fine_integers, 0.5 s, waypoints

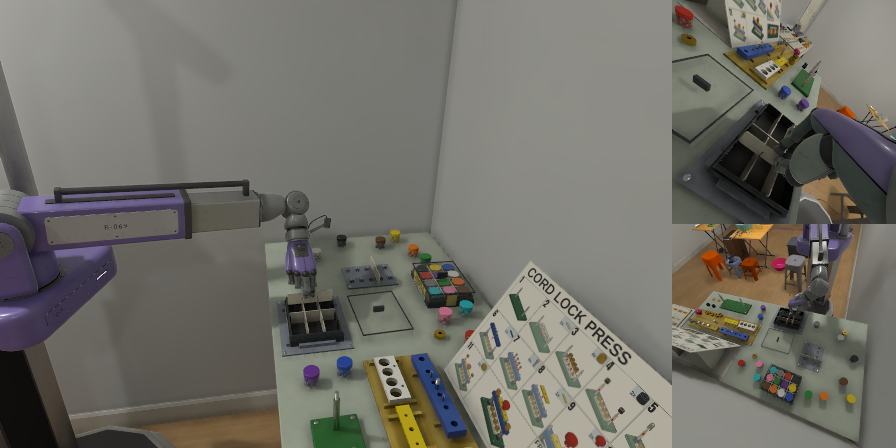R 632 237 873, 3 -1 -100, 33 -94 2, 0, tips 15 41 121, 23 53 121, 6 53 122, -8 29 64, -17 31 56. Base. Camera 823 -731 1539, -11 90 -43, 99 13 1
63230,23680,87348,30835,5204,428,0,1483,4120,12136,2339,5337,12071,614,5315,12249,-772,2855,6379,-1721,3143,5648,0,0,0

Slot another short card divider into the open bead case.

63230,23680,86548,30837,5203,422,0,1615,5727,11428,2158,4547,11780,540,4471,11842,-792,2868,6333,-1674,3149,5713,0,2,0
